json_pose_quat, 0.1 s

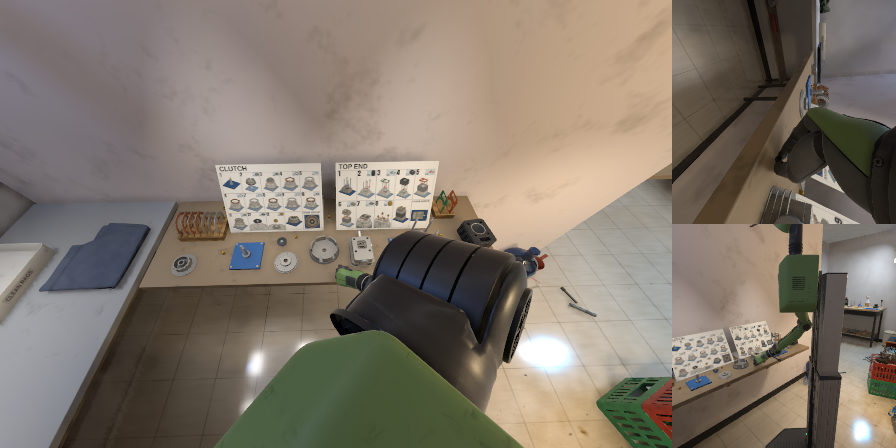R 315 -358 13, 50 -55 -67, 74 67 0, 0, tips 15 36 124, 16 57 126, 6 44 71, -10 40 62. Base. Head -49 54. Camera 97 -54 853, 38 -44 -81, -75 -66 0
{"arm": {"position": [0.315, -0.358, 0.013], "rotation": [0.369, 0.369, 0.836, -0.166], "gripper": 0.000, "thumb": [0.015, 0.036, 0.124], "index": [0.016, 0.057, 0.126], "middle": [0.006, 0.044, 0.071], "ring": [-0.010, 0.040, 0.062]}, "base": [0.000, 0.000, 0.000], "head": [-0.850, 0.950]}

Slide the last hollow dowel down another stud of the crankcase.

{"arm": {"position": [0.314, -0.358, 0.011], "rotation": [0.367, 0.369, 0.837, -0.167], "thumb": [0.016, 0.042, 0.122], "index": [0.017, 0.049, 0.123], "middle": [0.006, 0.044, 0.067], "ring": [-0.010, 0.040, 0.059]}, "head": [-0.848, 0.950]}
